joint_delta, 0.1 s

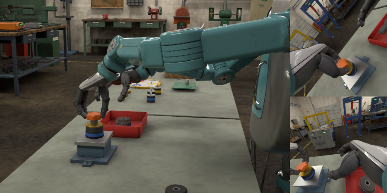R joints 46 24 -45 91 32 -45 79, 610 -45 147, 20 76 -61, 97 -25 0, 72, tips 15 3 124, 21 90 126, 4 90 125. L joints 85 28 -90 82 54 -58 51, 612 116 132, 1 0 -100, -98 21 -1, 33, tips 26 -22 124, 19 -73 126, 3 -68 125. Torso joints 366. Base. Camera 240 1224 459, 19 -96 -23, -98 -19 1

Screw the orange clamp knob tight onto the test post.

R500499500499500500500499t500500500i500500499m500500500 L499497501499491488520485t482469489i502525493m502506498 B500500500
